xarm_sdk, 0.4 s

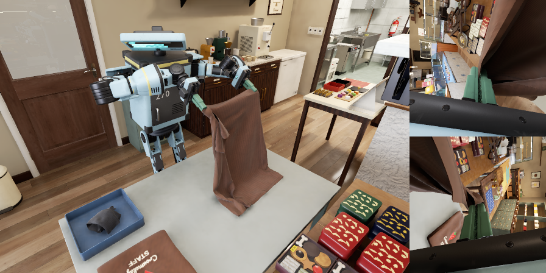R 582 -157 1279, 89 -4 -45, 45 -1 89, 2. L 583 169 1276, 90 -1 -44, -44 1 -90, 3. Base. Camera 1225 -707 1649, -65 56 -51, 66 76 0
right.set_servo_cartesian([581.7, -157.2, 1279.2, 116.7, 0.4, 87.7])
right.set_gripper_position(17)
left.set_servo_cartesian([583.3, 168.8, 1276.3, -116.4, 0.2, -90.5])
left.set_gripper_position(20)
base.move(0.0, 0.0, 0.0)

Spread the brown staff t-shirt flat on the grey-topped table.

right.set_servo_cartesian([581.7, -157.4, 1279.1, 116.7, 0.4, 87.6])
right.set_gripper_position(0)
left.set_servo_cartesian([583.3, 168.9, 1276.4, -116.5, 0.3, -90.4])
left.set_gripper_position(0)
base.move(0.1, 0.0, 0.0)
